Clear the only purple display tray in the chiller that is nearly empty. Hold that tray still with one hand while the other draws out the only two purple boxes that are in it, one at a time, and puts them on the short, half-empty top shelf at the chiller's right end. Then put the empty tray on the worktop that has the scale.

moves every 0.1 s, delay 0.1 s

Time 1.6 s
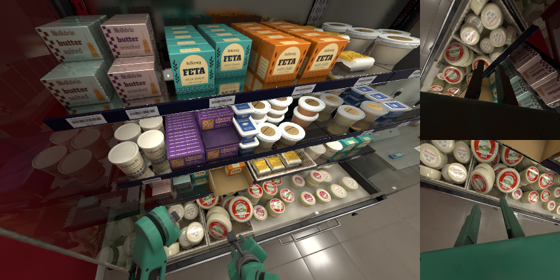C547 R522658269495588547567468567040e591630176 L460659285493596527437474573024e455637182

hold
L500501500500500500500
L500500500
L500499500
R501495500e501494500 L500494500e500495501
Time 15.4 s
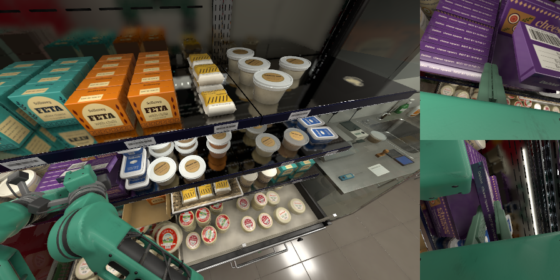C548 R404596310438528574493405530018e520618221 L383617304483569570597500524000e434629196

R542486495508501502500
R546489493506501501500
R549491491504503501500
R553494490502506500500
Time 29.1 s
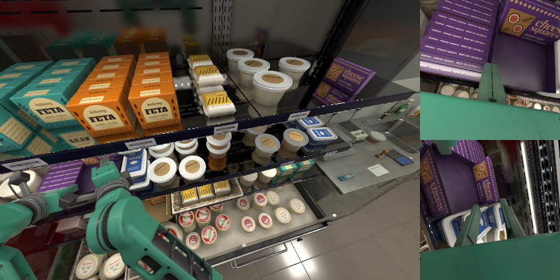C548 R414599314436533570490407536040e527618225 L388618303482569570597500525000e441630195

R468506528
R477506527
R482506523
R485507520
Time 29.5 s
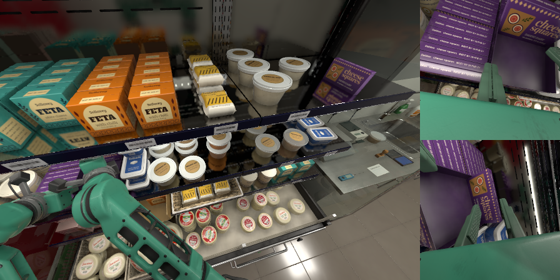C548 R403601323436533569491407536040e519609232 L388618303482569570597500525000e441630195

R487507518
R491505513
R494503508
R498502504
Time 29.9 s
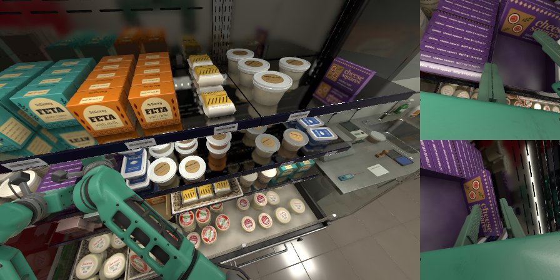C548 R398603329436533569491407536040e516603235 L388618303482569570597500525000e441630195

hold
hold
hold
R500501500
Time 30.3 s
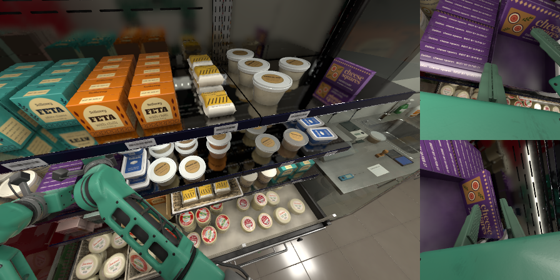C548 R398603329436533569491407536040e516603235 L388618303482569570597500525000e441630195

R500504500
R501508498
R502508494
R503503490
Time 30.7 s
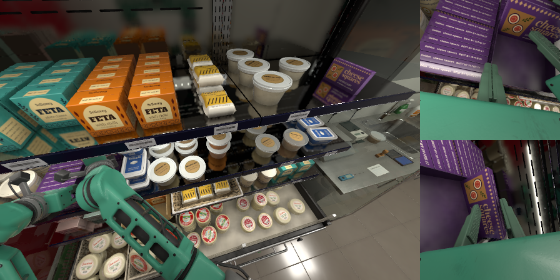C548 R398605328436533569491407536040e517605234 L388618303482569570597500525000e441630195

R503502486
R504502483
R504501482
R504500483
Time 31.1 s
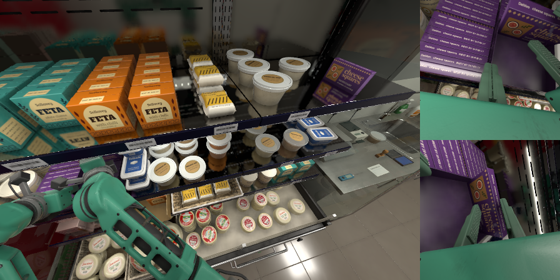C548 R400605322436533569491407536040e519609231 L388618303482569570597500525000e441630195

R503499488
R501499494499499500500
R499503501496500498500
R498508506492501497491
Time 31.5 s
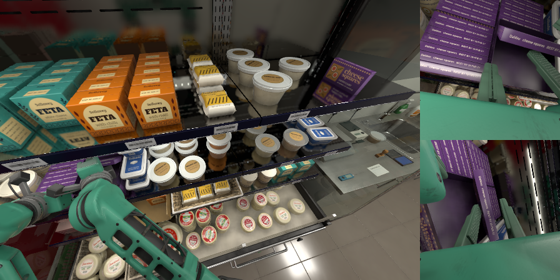C548 R401606319436535568490408538040e519610230 L388618303482569570597500525000e441630195

R497511508488502496500
R497513509487502496500
R497510508489501496500
R498509507491501497500
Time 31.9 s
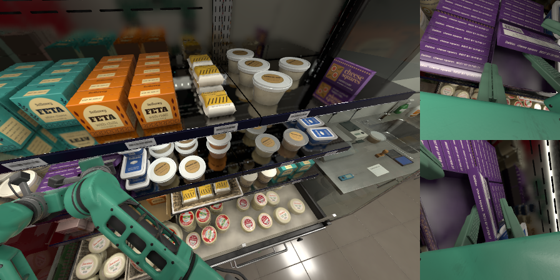C548 R399610323439549563486416553035e515602234 L388618303482569570597500526000e441630195

R499505503494501498500
hold
R500500500
hold
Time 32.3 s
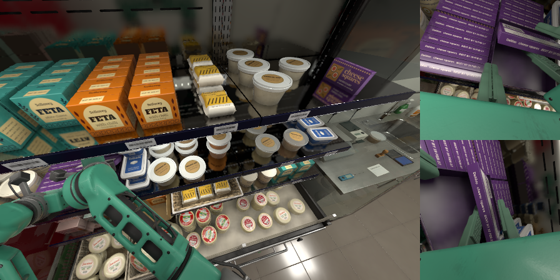C548 R399612324441553560485419557031e514599235 L388618303482569570597500526000e441630195

hold
hold
hold
R500500500500500500485
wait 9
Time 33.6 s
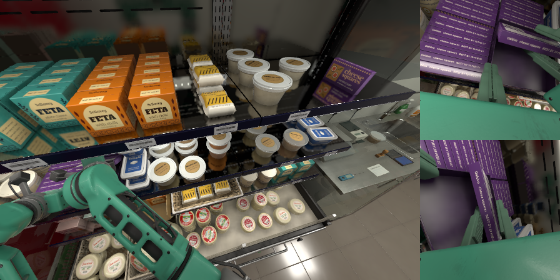C548 R399612324441554560485419557019e514599235 L388618303482569570597500526000e441630195

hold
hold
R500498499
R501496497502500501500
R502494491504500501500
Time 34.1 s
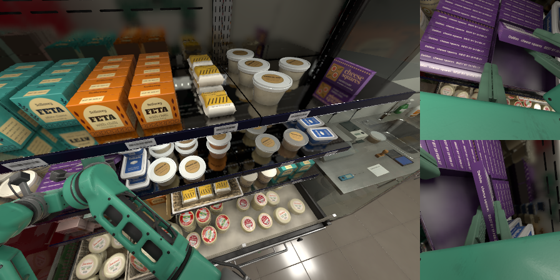C548 R399611323441553561485419557018e514600235 L388618303482569570597500525000e441630195

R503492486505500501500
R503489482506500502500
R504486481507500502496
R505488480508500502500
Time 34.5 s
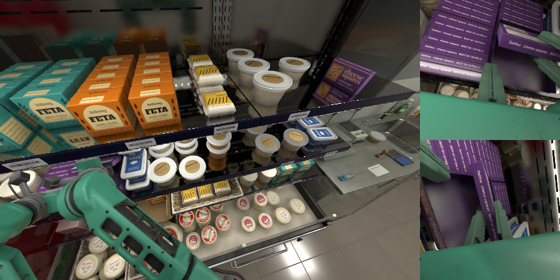C548 R401608318440548564487415551020e517606230 L388618303482569570597500525000e441630195

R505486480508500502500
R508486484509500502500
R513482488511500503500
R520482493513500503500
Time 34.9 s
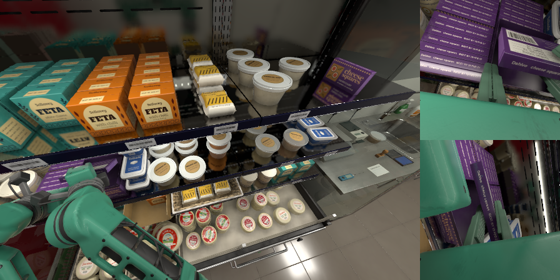C548 R403602310438538569489409541020e521613225 L388618303482569570597500525000e441630195

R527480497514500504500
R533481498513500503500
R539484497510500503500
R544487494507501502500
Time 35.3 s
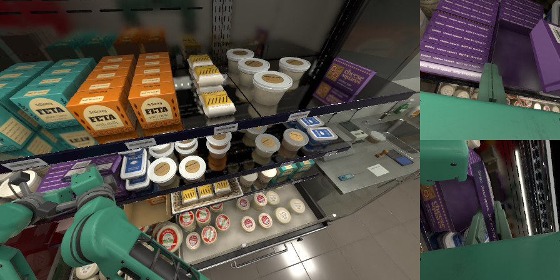C548 R415594309437522574494403524018e531622220 L388618303482569570597500525000e441630195

R548491492505502501500
R551493491503504500500
R555496490502507499500
R558497489500510498500
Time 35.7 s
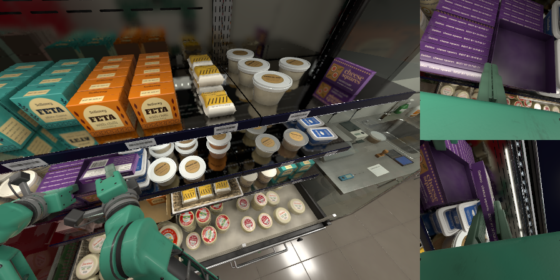C548 R437591305441517579495402518018e544630214 L388618303482569570597500525000e441630195

R559499488499511497500
R560498488499512498500
R560499490498513499500
R560497494497513501500
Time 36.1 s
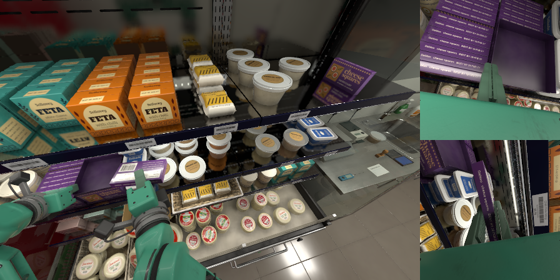C548 R458590300452519586495402519018e556634207 L388618303482569570597500525000e441630195

R561495499496513503500
R562494503495513506500
R561492506495513508500
R562493507494513509500
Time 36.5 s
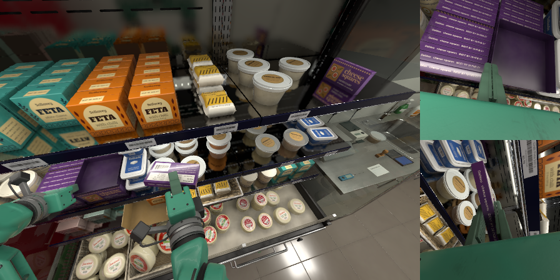C548 R486587300467522592506403525018e566635202 L388618303482569570597500525000e441630195

R562493507494514509500
R562493507494514509500
R561492507495513509500
R561493507494513510500e510497492
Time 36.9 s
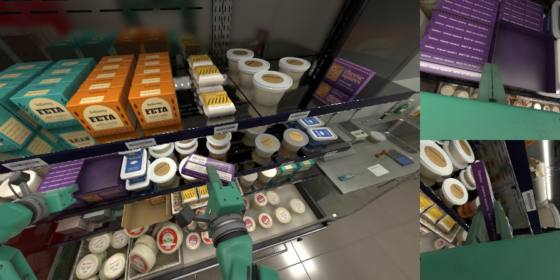C548 R510584303481526595523407530018e571635199 L388618303482569570597500525000e441630195

R562493507494513510500e508497493
R562493507494513509500e504497496
R561492507495513509500e500497499
R559488507495513511500
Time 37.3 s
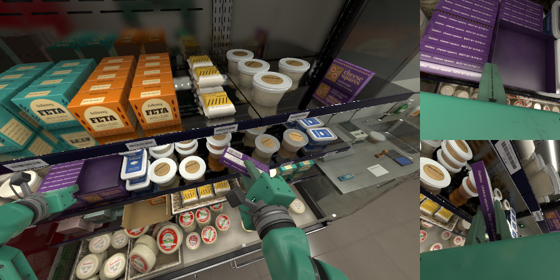C548 R532582305492531595538413531018e574635197 L388619303482569570597500525000e441631195

R557484509496513513500
R555478510498512514500
R553475511499512515500
R552472512500511516500
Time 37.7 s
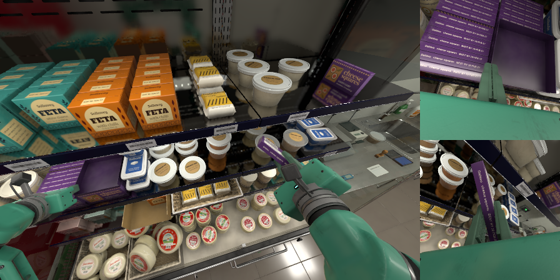C548 R554575309501534594558423527018e571633204 L388619303482569570597500525000e441631195

R551471512500511517500
R552471512500511517500
R552471512499512517500
R552471512499512517500
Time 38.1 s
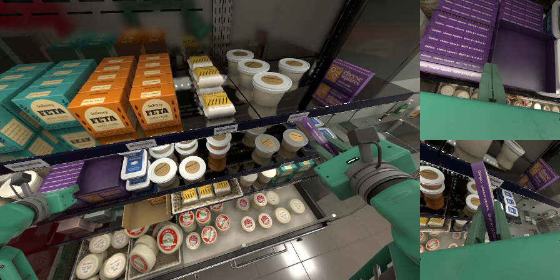C548 R578563315508537593580442516018e573627220 L388619303482569570597500525000e441631195

R551471511500512517500
R550472513500511516500
R548473516500510516500
R540476523499508515500
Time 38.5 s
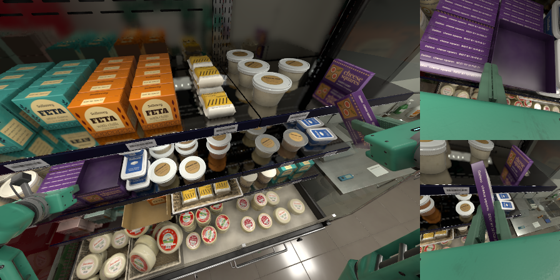C548 R598551320513540591593462504018e582616235 L388619303482569570597500525000e441631195

R531480534498506515500
R521484544497503514500
R515487551496502513500
R512488554496501512500
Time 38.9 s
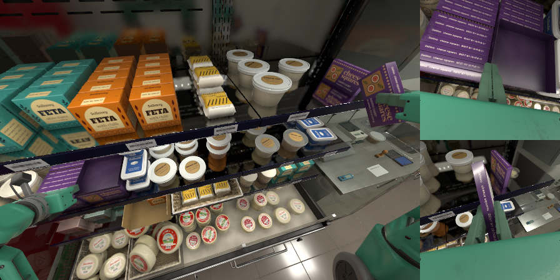C548 R608544336509547588598482499018e591603249 L388619303482569570597500525000e441631195

R511489555496500512500
R509491552495499511500
R505496547494496509500
R499504539492492505500
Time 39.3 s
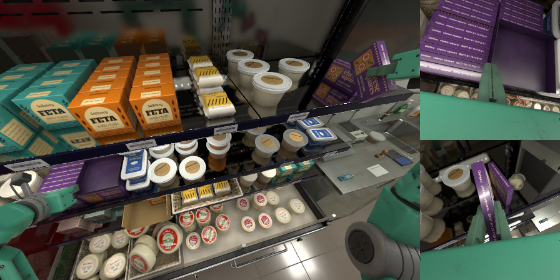C548 R611541357500554584600497502018e595588260 L388619303482569570597500525000e441631195

R496511531490488502500
R493515524489486500500
R493517519489486498500
R494515514490489498500
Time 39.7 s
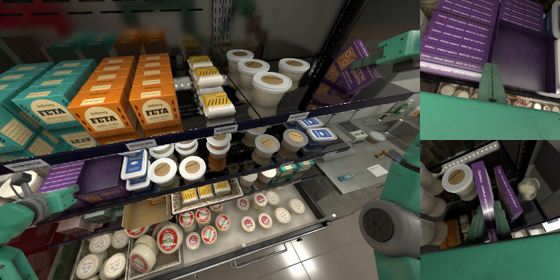C548 R610546367486566573598500519018e598577265 L388619303482569570597500525000e441631195

R495510508493493498500
R497506504496497499500
hold
R500500500
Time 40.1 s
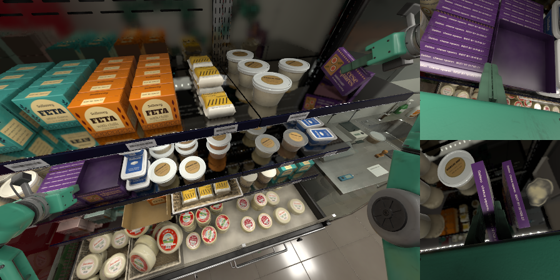C548 R608549369482572567597500525018e598573266 L388619303482569570597500525000e441631195

hold
hold
R500502501499500500500
R500504501e498495496 Le500501500
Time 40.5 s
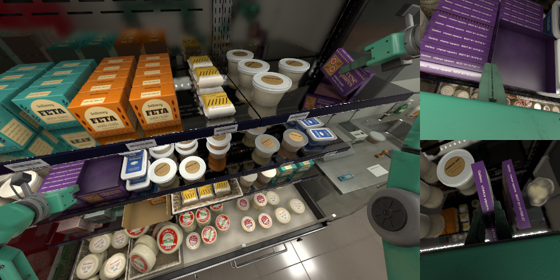C548 R608550370482572567597500525018e598573266 L388619303482569570597500525000e441631195

R499507502497500499500
R499507503496500499500
R499507506495500499500
R499507507494500499500
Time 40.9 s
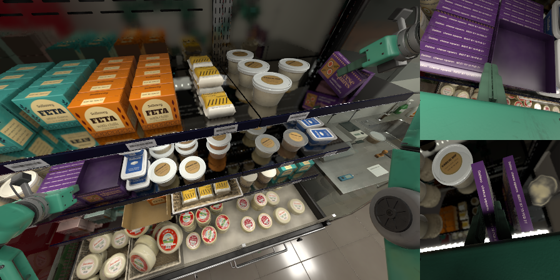C548 R608552371483576563597500525018e596569266 L388619303482569570597500525000e441631195

R498509508495500498500
R498510507496500499500
R498509506497500499500
R499508505497500500500
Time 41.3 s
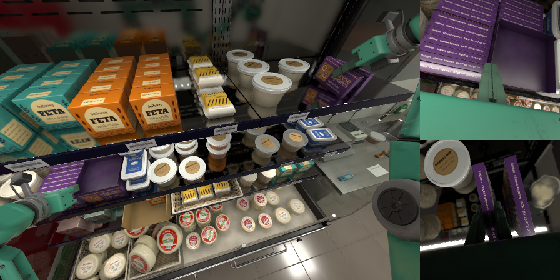C548 R607554373485580558597500525018e595565268 L388619303482569570597500525000e441631195

R499506504
hold
hold
hold
R500500500500500500500
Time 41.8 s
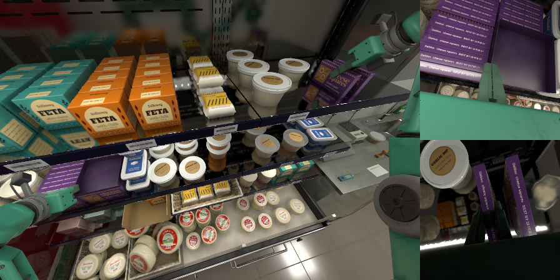C548 R607555374485581556597500525018e595564269 L388619303482569570597500525000e441631195

hold
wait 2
R500500500500500500516
hold
hold
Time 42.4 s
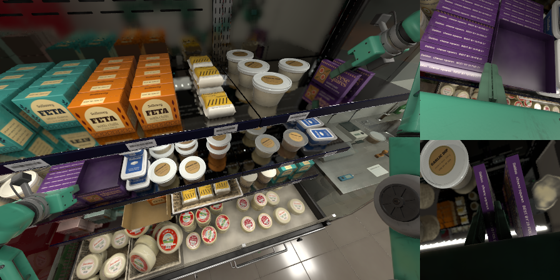C548 R607555374485582556597500525018e595563269 L388619303482569570597500525000e441631195

hold
hold
hold
hold
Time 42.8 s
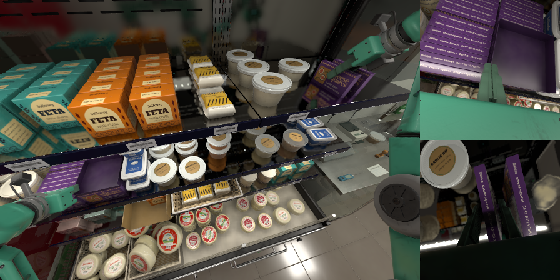C548 R607555374485582556597500525034e595563269 L388619303482569570597500525000e441631195

hold
R500499499501500500500
R501497498504501501500
R502493495508502502500
R503486491512503503500 L500499499
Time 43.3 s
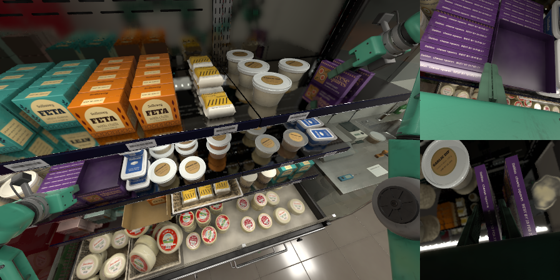C548 R608553373485577562597500524034e595567268 L388619303482569570597500525000e441631195

R504480486515504503500 L499497498
R506481480515507503500 L499495495
R509486475513511502500 L500494490
R510491471512514501500 L503495481
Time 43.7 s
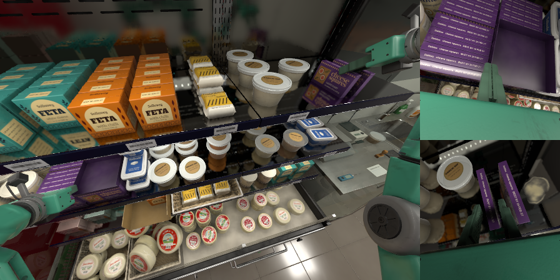C548 R610547366489564576599500514034e596580262 L388617301482569570597500525000e441631194

R510495468510515501500 L506496473
R508500464509515501500 L508496466
R504504462507513500500 L509496463
R498513458506510500500 L512497459
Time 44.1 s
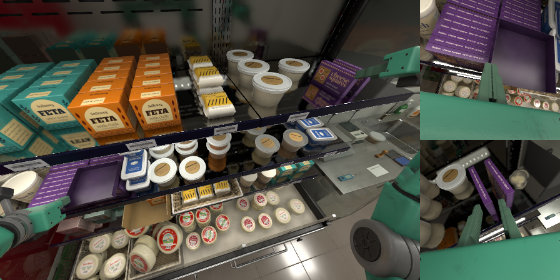C548 R613547350506553585600500493034e594594254 L392616287482569570597500525000e445634187

R493520455504508500500 L514498455
R490525453503506499500 L518498451
R489527454502505499500 L521499451
R489532459501504500500 L525503456
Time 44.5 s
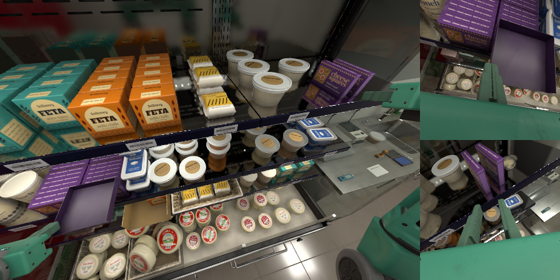C548 R610555333513548587599500485034e588610241 L398615270482569570597500526000e454636174

R489539464500504500500 L529510464
R490547472498503500500 L536519478
R491552478496502501500 L541527490
R491555481495501501500 L545532497e526490447
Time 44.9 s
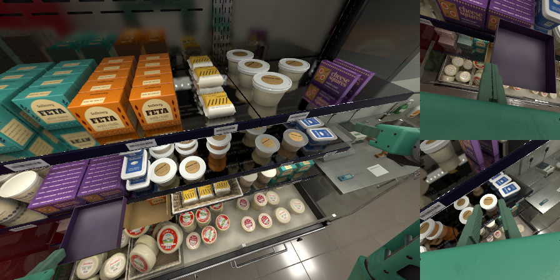C548 R606572321517549585598500481034e582624225 L412621260481570569597500526000e467637157

R491556481495501501500 L546534499e519482442
R490557481495501501500 L546534500e508477443
R491555481496501501500 L545534501e495480450
R491556481496501501500 L546535501
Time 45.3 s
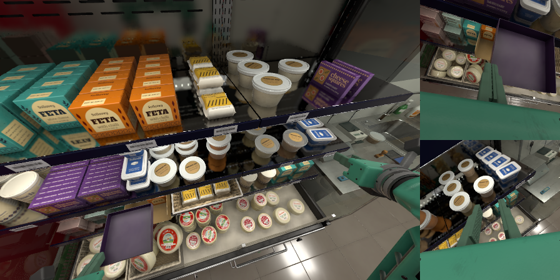C548 R602594313518554582598500479034e575634204 L430636260481570569597500526000e470630135

R491554481496501501500 L546534501
R491551483496501501500 L546533502
R493545484496501501500 L546534501
R495534488 L545534501
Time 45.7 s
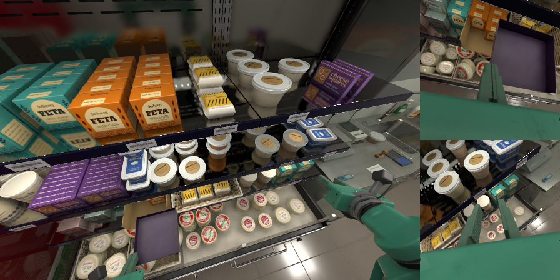C548 R599616305518559578597500477034e569636185 L450651260481569569597500526000e458626124

R496521493498501500500 L539529501
R498509497 L528521501
L518513500
R501500500
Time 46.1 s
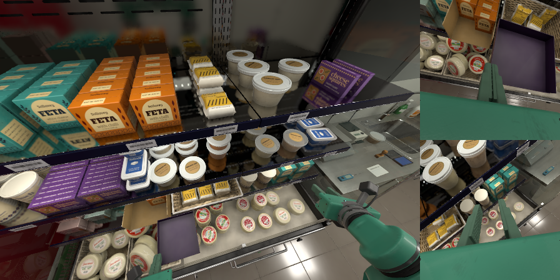C548 R598620304519560578597500477034e568636179 L460658261482569570597500525000e447627126

hold
L500500500
R500500500
hold
B500497498
B500491494
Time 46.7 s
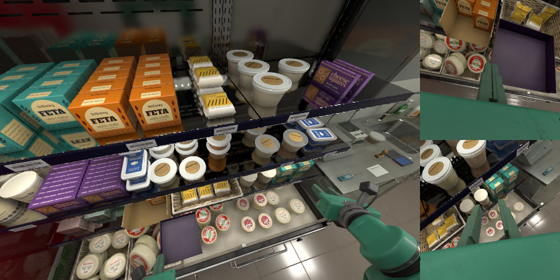C548 R598620304519560578597500477034e569636179 L461658261482569570597500525000e447627126

B500484488
B500476482
B501469477
B501462473
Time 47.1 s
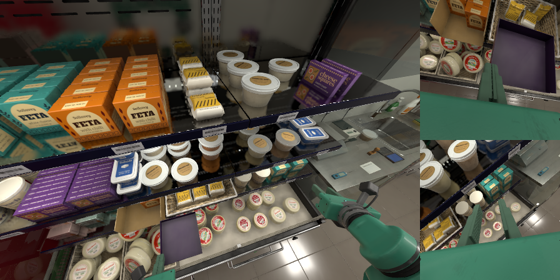C547 R602616301521560577596500474034e568632177 L463654262484569570597500522000e445624128

B500456468
B499450464
B499445460
B499441457
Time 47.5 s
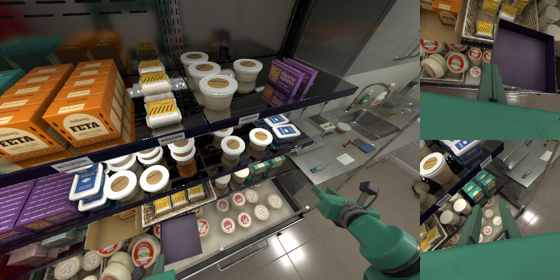C548 R605617299522560577596500473034e573633176 L466656261484569570598500522000e449625129

B499437453
B499433451
B499430448
B499428447
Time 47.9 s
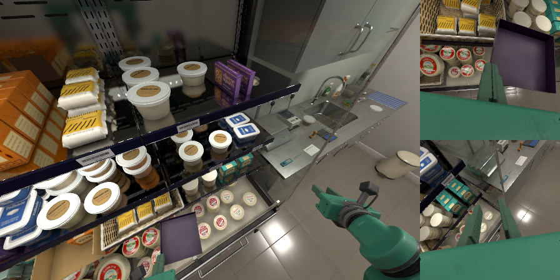C548 R609618301522560577596500472034e577634177 L470657263485569570598500521000e453626132

B498427447
B498427446
B498428447
B499428447
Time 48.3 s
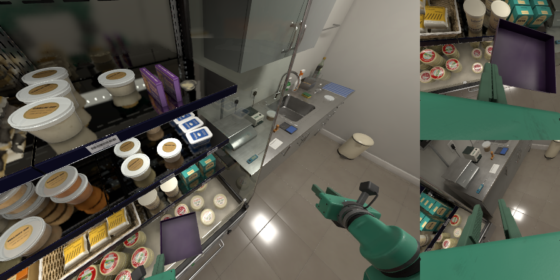C547 R615617298524560576596500470034e577633175 L475656263486569571598500519000e452625130

B499430449
R500500500500500500500 B499432450
B499435452
B499440456
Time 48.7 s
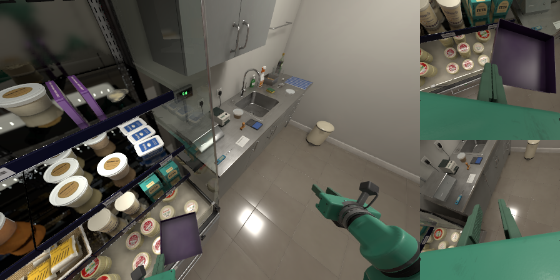C547 R605621298523560577596500471034e571637175 L466660262486569571598500520000e446629131

B499445460
B499449463
B500455467
B500462472
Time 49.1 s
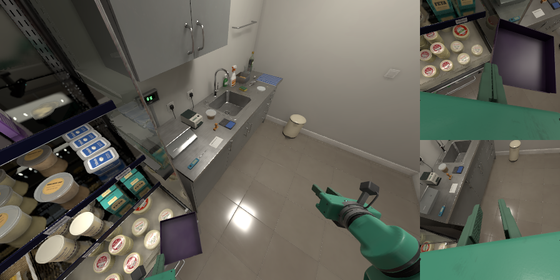C548 R604619303522560577596500473034e569635179 L465658265485569570598500522000e446627131

B500468477
B500475482
B501482487
B501490492
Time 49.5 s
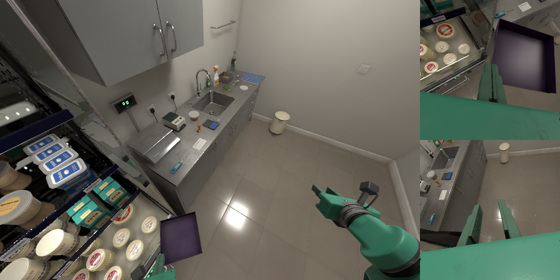C547 R602617303520560577597500474034e568633179 L463656263483569570597500523000e446625129

hold
B504498500
B510495501
B517490500
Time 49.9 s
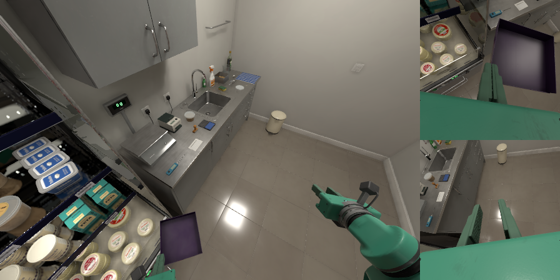C548 R595615301519560578597500477034e565631176 L457653258482569570597500525000e443622124

B523487500
B528484500
B533480500
B538477500
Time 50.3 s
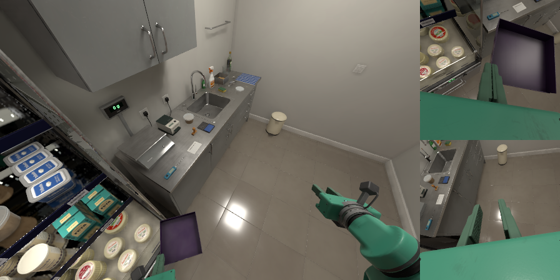C548 R596618308519560578597500477034e567634185 L459656265482569570597500525000e446625132

B543475500
B547473500
R500500500 B551471500
B555468500
